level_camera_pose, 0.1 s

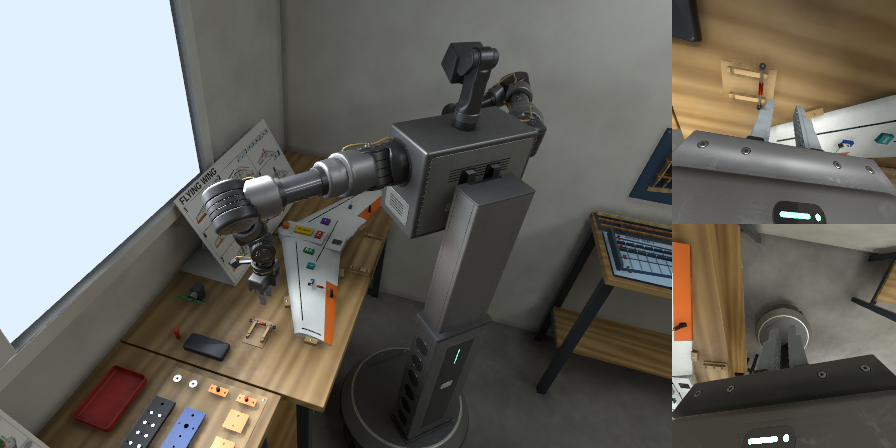R 474 945 1488, 0 100 0, 100 0 5, 12. L -173 1022 910, 0 100 0, 35 0 94, 28. Base. Camera 1116, 3 62 78, 100 -4 0
R619736622500600500600500505012 L457755477500600500535500594028 B500500500

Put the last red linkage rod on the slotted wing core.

R618736622 L454763469500600500532500595028
